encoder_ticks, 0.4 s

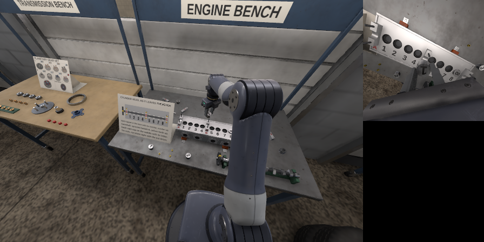R joints -15 45 62 0 73 -29, 592 139 232, 0 0 -100, 69 -73 0, 34. Torso joints 574. Base. Head 14 48. Camera 18 173 777, 64 16 -75, 25 -97 0
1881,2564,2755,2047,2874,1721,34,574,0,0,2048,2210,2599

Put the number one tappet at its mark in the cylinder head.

1768,2623,2659,2049,2911,1482,0,574,0,0,2048,2210,2599
